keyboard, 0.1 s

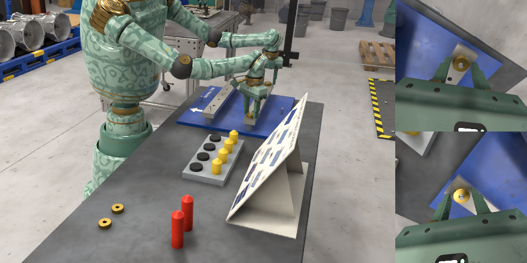R 232 624 1454, 0 100 -1, -57 1 82, 45. L 363 623 1843, 0 100 0, 100 0 -3, 45. Base. Camera 713, 1 44 90, 100 -3 0

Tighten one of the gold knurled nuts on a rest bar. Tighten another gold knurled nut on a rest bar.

R> x40 L> x40
